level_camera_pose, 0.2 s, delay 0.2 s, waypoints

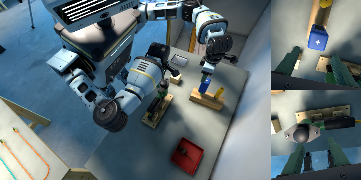R 36 619 416, 2 100 0, -48 1 -88, 47. L 277 650 453, -1 100 0, -51 0 -86, 63. Base. Camera 1673, -13 85 51, 99 15 0
R509655354502600500452501412047 L569662363499600500449500414063 B500500500

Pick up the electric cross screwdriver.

R509655354502600501452501412047 L573666361500600500450500414063
